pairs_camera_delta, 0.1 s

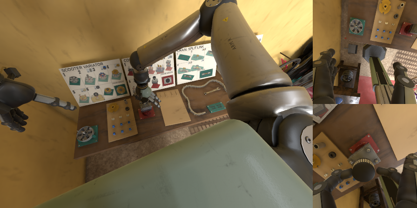R -75 -19 698, 0 54 84, 97 22 -13, 47, tips 0 -33 129, 23 94 136, 0 31 131, -23 101 130. L -370 36 356, 0 55 84, 92 -33 21, 126, tips 0 76 145, 23 -74 147, 0 -74 147, -23 -74 147. Base. Head -23 57. Camera 740, 0 -54 -84

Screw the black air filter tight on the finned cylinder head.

R: position x=+0 y=-1 z=+0 rotation rx=+0.3 ry=-14.2 rz=-22.3 grip=-4 thumb thumb_x=+0 thumb_y=-1 thumb_z=+1 index index_x=+0 index_y=+8 index_z=-7 middle middle_x=+0 middle_y=-5 middle_z=+0 ring ring_x=+0 ring_y=+2 ring_z=-1 | L: position x=+0 y=+0 z=+0 rotation rx=-0.1 ry=+0.0 rz=+0.0 | base forward=+0 left=+0 turn_left=+0.0
